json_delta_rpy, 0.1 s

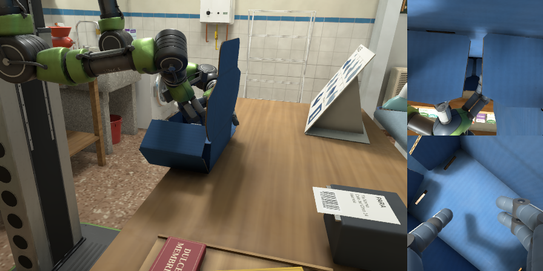R 507 -31 928, 36 24 -90, 66 -75 6, 54, tips 0 -37 146, 12 33 146, -12 36 148. L 512 52 915, -6 -90 -42, 100 -8 2, 126, tips 0 92 134, 12 -92 134, -12 -94 134. Base. Camera 715 -779 1206, -23 90 -37, 97 25 3

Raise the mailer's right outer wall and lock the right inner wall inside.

{"right": {"position": {"x": -2.6, "y": -9.7, "z": 21.4}, "rotation": {"roll": 0.6, "pitch": -3.5, "yaw": 2.4}, "grip": 0.44, "middle": {"middle_x": 0.0, "middle_y": -1.0, "middle_z": -0.9}}, "left": {"position": {"x": -0.4, "y": 0.1, "z": 0.2}, "thumb": {"thumb_x": 0.0, "thumb_y": -0.1, "thumb_z": -1.0}}}
